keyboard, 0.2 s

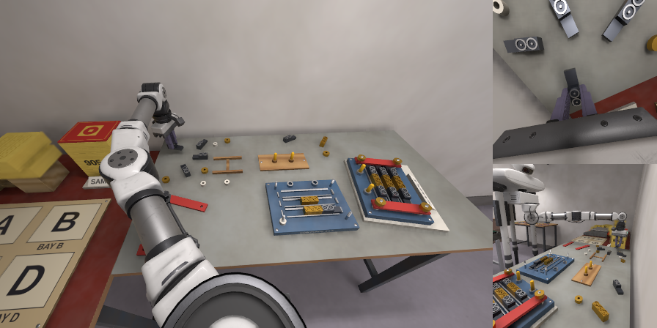R -314 503 620, 1 100 0, -23 1 -97, 20. Base. Camera 552, 0 71 70, 100 0 0

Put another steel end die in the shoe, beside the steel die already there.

> d26 r37 s12 q1 x8
